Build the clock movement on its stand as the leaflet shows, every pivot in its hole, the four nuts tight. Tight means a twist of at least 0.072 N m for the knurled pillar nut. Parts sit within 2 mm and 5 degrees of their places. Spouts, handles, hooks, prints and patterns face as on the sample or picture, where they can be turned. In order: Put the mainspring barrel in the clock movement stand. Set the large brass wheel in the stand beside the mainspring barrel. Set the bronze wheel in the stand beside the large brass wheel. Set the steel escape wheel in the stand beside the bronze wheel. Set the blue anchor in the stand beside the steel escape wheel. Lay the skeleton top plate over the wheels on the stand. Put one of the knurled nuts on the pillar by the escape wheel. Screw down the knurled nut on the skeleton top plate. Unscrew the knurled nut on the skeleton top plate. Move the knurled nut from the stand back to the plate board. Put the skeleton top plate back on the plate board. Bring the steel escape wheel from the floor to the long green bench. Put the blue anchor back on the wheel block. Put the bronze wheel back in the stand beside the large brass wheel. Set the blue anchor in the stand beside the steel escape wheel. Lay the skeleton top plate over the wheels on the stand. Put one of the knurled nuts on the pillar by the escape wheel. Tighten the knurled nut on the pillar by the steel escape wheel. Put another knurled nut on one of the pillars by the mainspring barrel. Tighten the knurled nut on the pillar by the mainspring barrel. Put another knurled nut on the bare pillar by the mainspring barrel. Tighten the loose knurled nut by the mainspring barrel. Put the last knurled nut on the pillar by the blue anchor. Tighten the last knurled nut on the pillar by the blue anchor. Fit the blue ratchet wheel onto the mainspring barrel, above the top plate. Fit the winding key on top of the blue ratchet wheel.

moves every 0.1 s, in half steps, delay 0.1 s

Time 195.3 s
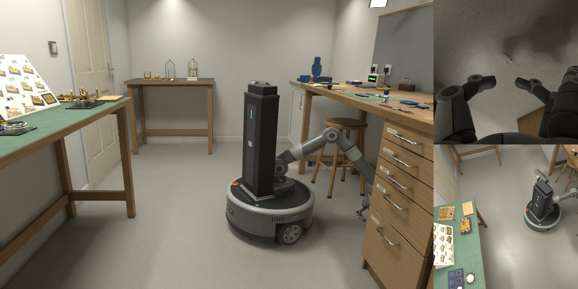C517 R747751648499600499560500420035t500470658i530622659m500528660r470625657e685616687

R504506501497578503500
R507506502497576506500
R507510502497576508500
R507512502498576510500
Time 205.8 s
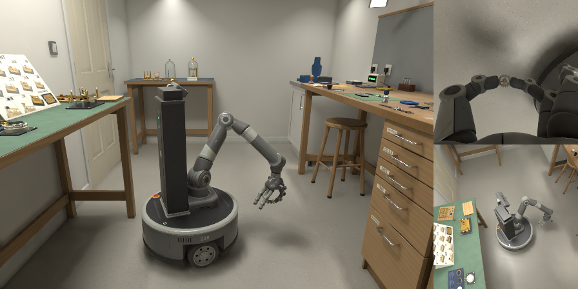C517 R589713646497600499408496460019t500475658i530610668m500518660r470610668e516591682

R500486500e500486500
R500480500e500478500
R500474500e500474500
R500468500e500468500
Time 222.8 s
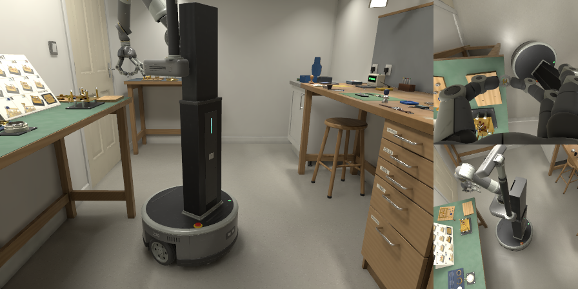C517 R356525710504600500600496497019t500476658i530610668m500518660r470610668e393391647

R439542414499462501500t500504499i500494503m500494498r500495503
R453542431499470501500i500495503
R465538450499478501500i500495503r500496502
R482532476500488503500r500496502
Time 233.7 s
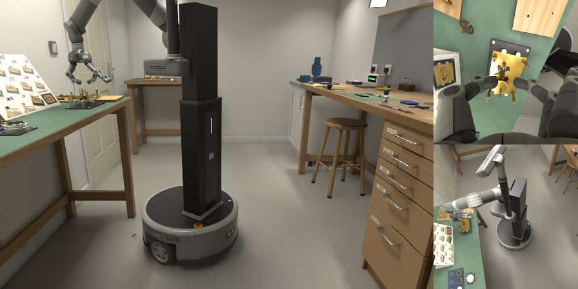C517 R323529635504600501599496517028t500473658i530624658m500525660r470622659e395407597

hold
R503516500499496501500m500499500r500502498
R503532500499492501500t500501500r500503497
R501536501
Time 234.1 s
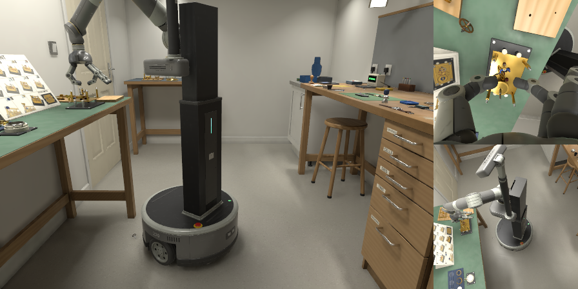C517 R324533635503600500598497520027t500473658i530624658m500524660r470622660e394408598

R500532500500498500500r500504496
R500526500
R500520500
R501512501
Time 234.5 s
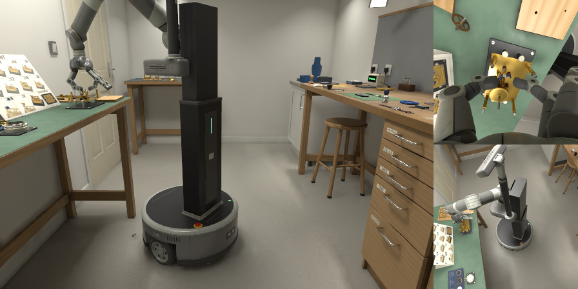C517 R324539635503600500598497520026t500474658i530624658m500524660r470622659e391411597

hold
hold
hold
Rt500505500m500495500r500503497
hold
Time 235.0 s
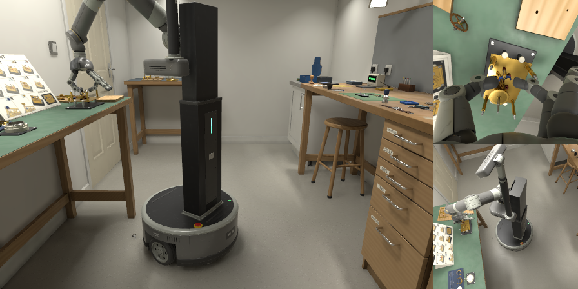C517 R324539635503600500598497520025t500475658i530624658m500523660r470622660e391411597

Rm500495500r500503497
Rt500504500m500495500
Rt500499499m500498499
Ri500499501r500502498
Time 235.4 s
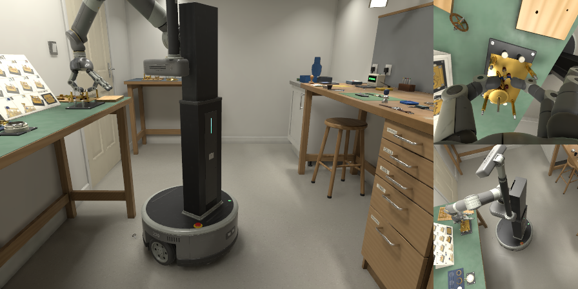C517 R324539635503600500598497520018t500478658i530624658m500519661r470621660e391411597

R500496500t500499499i500498502m500498498r500500499
R500484500t500501499i500497502m500497499r500500499
R500468500i500497502r500501499
R500452500i500498501
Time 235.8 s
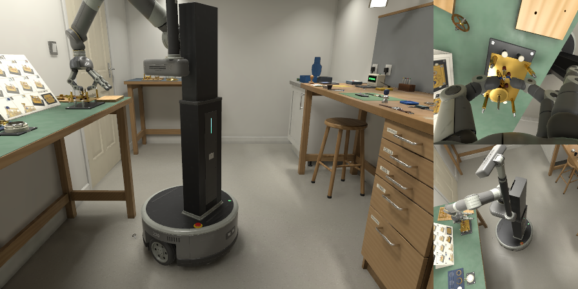C517 R324536635503600500598497520018t500477658i530620661m500518660r470616664e393409598

R503450503500498500500i500496503m500498499
R507460513
R519474531500496500500r500503497
R536490557500492500500
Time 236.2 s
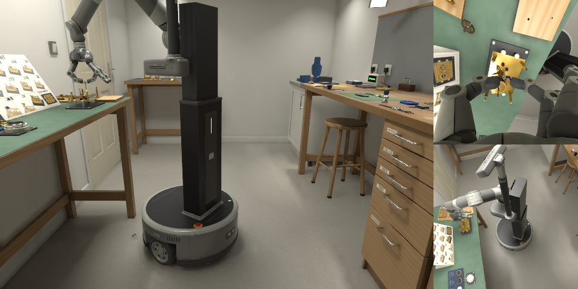C517 R326527638503600500597497522018t500477658i530616663m500518660r470616665e397403600

R551504579499488501500
R559516593499484501500
R562526599501484501500
R562534599501486501500
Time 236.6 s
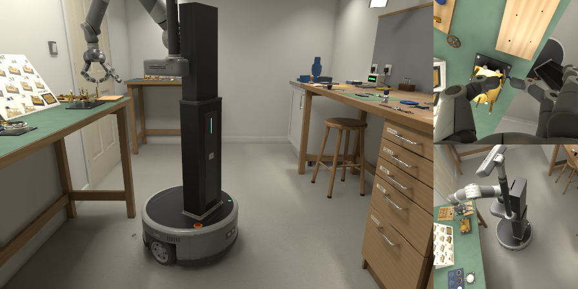C517 R338530657501600500594499533018t500477658i530616664m500518660r470614666e397397612

R555538583499488501500
R543540564499490501500
R526538541501494501500
R511532517503498500500
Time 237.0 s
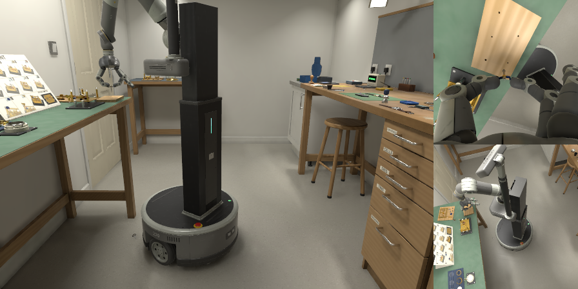C517 R347539672500600499592501540018t500477658i530616664m500518660r470614666e391396623

R503520503
R500508500
R500502500500500500500
hold
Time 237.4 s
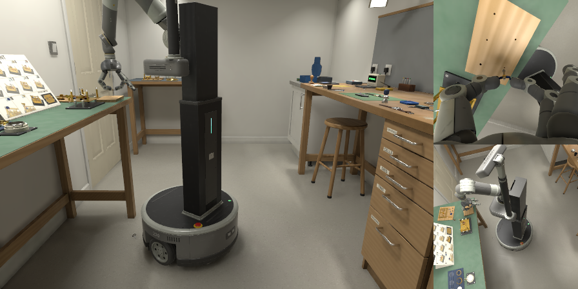C517 R348541672500600500591500540018t500477658i530616664m500518660r470614666e389398623

hold
R500506497506500497500
R501512496509500494500
R501512496
R500510500
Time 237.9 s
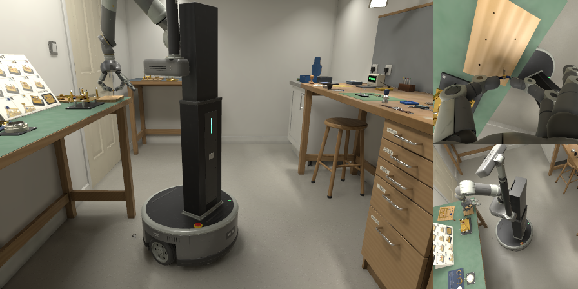C517 R348543672503600504591496540018t500477658i530616664m500518660r470614666e388400619

R500506503
hold
hold
hold
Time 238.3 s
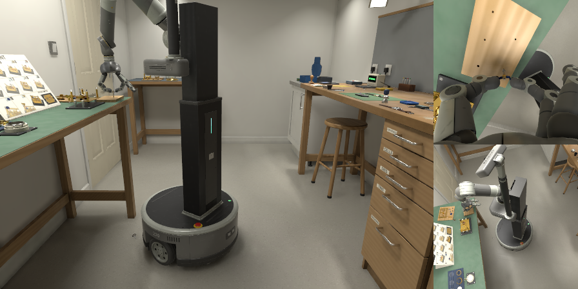C517 R348544672503600504591496540018t500477658i530616664m500518660r470614666e387401619

R501502501
R500506500
R500508500
R500508500
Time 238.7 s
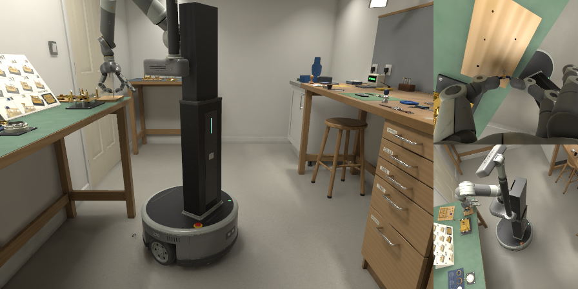C517 R348545672503600504591496540018t500477658i530616664m500518660r470614666e386401620

R500508500
R500508500
hold
hold
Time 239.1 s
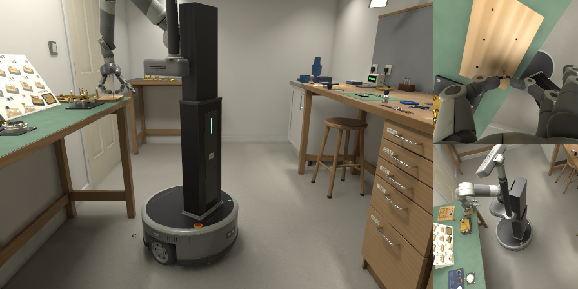C517 R348547672503600504591496540018t500477658i530616664m500518660r470614666e385402620

hold
Rt500501500m500499499r500503498
Rt500500499m500499500r500501500
Rt500498500m500502500
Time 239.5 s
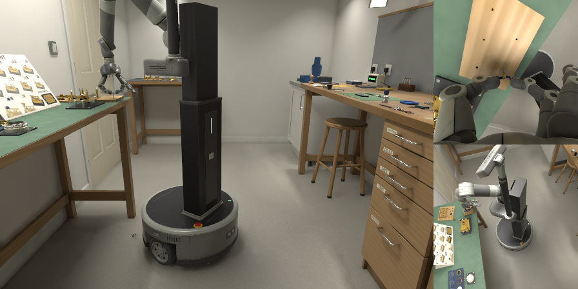C517 R348547672503600504591496540018t500477658i530616664m500518660r470614666e385402620

Rt500497500m500503500
Rr500498502
Rt500499500i500503498m500503500r500503498
Ri500506496r500507494
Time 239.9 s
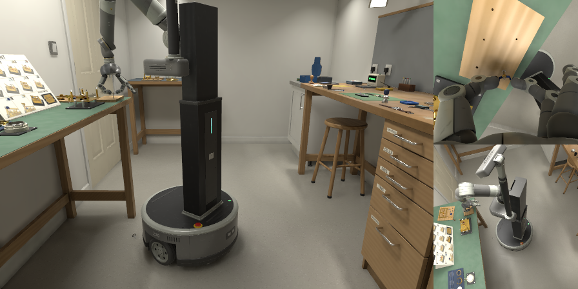C517 R348547672503600504591496540023t500474658i530616664m500521660r470614666e385402620

Rt500501500i500506495r500509493
R501494501i500504496r500505496
R501480501i500503497r500508493
R499464496r500505496
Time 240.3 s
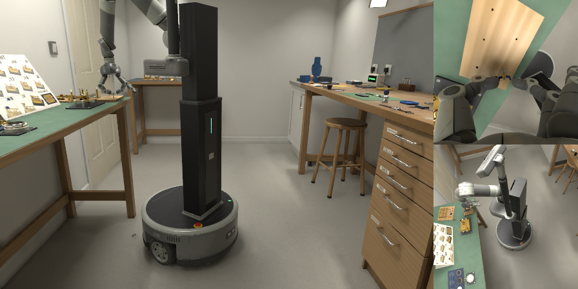C517 R348546672503600504591496540024t500475657i530622659m500522660r470620661e387401620

R495456489500498500500r500503497
R490460481501478496500i500501499
R488470479502448490500
R485476473502428487500r500501499
